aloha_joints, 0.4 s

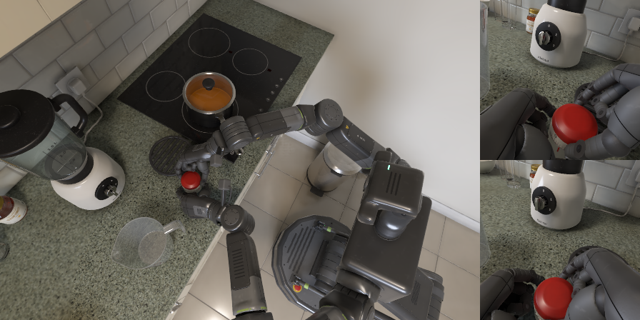R joints 132 1 -89 54 -81 59 -126, 675 147 53, -10 46 -88, 98 22 0, 36, tips 14 11 124, 15 81 125, 6 44 65, -10 41 58, -21 40 53. L joints -22 139 50 111 -120 50 -35, 666 158 22, 52 -55 -65, -73 -68 -1, 34, tips 15 -13 124, 15 -81 125, 6 -44 65, -9 -41 58, -21 -40 52. Torso joints 82. Camera 452 322 775, 16 -39 -91, -87 -50 6
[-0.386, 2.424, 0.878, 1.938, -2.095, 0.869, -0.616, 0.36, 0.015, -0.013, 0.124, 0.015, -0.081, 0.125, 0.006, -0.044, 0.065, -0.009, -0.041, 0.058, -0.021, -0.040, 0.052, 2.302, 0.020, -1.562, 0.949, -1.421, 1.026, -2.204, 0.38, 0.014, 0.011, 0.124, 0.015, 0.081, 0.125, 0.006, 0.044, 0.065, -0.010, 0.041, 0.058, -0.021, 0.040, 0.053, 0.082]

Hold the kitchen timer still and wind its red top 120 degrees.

[-0.386, 2.427, 0.878, 1.937, -2.096, 0.872, -0.612, 0.21, 0.018, -0.041, 0.118, 0.018, -0.054, 0.120, 0.006, -0.045, 0.063, -0.010, -0.042, 0.057, -0.021, -0.040, 0.052, 2.403, -0.003, -1.697, 1.068, -1.572, 1.056, -1.710, 0.22, 0.017, 0.043, 0.118, 0.018, 0.048, 0.118, 0.006, 0.045, 0.063, -0.010, 0.041, 0.057, -0.021, 0.041, 0.051, 0.082]
